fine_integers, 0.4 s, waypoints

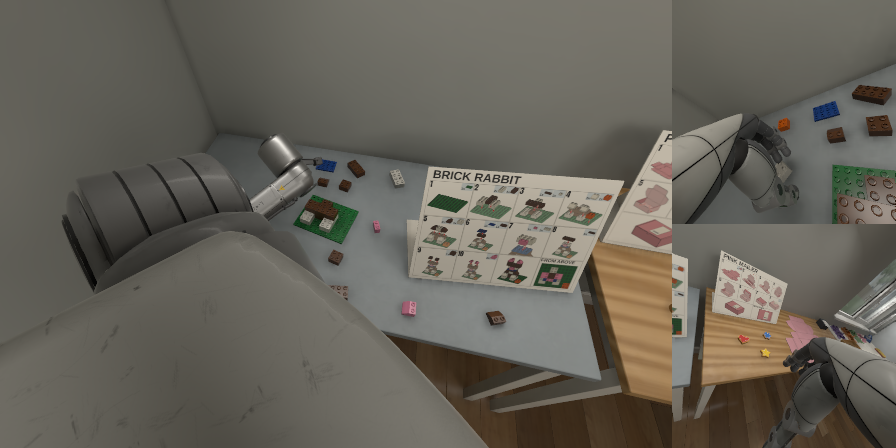R 588 -381 355, 0 0 -100, 100 -2 0, 104, tips 9 -10 133, 25 112 135, 7 113 135, -11 113 131. L 348 652 83, 0 -1 -100, -39 -92 0, 42, tips 14 -22 134, 25 -80 135, 6 -80 135, -11 -44 71. Base. Head 55 55. Camera 95 59 767, 33 47 -82, 82 -57 0
58831,-38148,35496,-22433,-21991,21,10370,873,-1018,13301,2488,11226,13491,651,11269,13534,-1136,11309,13134,34825,65185,8342,30742,-6186,70,4182,1387,-2187,13388,2537,-7998,13530,640,-7980,13522,-1082,-4358,7094,0,0,0,9590,9607

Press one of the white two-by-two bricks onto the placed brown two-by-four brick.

58831,-38127,35496,-22427,-21984,9,10370,873,-1021,13300,2491,11221,13493,655,11266,13535,-1140,11305,13136,33401,70490,7204,31415,-1116,-83,4225,1380,-2121,13455,2541,-8088,13597,638,-7986,13519,-1080,-4357,7104,6,-8,-2,9582,9606
